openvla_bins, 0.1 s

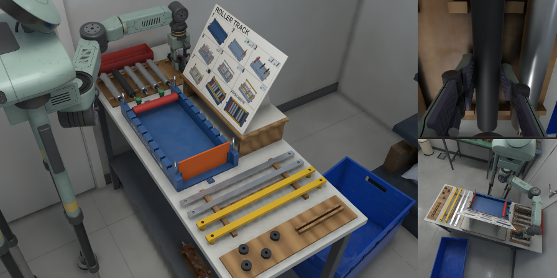R -130 -338 1877, -1 73 68, 86 -35 39, 31. Base. Camera 1076, 1 -73 -68

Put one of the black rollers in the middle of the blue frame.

128 120 120 128 128 128 43 128 128 128
